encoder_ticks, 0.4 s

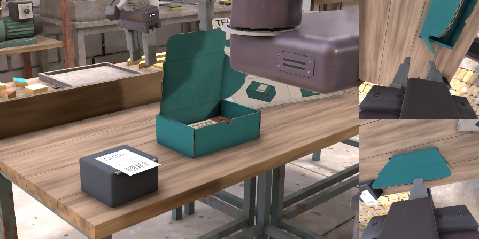R joints -21 23 35 73 0 49 18, 475 -28 291, 1 0 -100, 5 -100 0, 0. L joints 0 20 44 79 16 34 -92, 479 157 234, 7 -16 -99, -98 -21 -4, 39. Torso joints 859. Base. Camera -592 832 493, 77 -56 -31, -59 -81 0
1808,2309,2444,2878,2049,2605,2256,0,2053,2276,2552,2943,2234,2437,1001,39,859,0,0,2048

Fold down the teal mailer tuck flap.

1778,2216,2524,3007,2050,2497,2285,0,2068,2339,2536,2847,2249,2527,598,44,858,0,0,2048
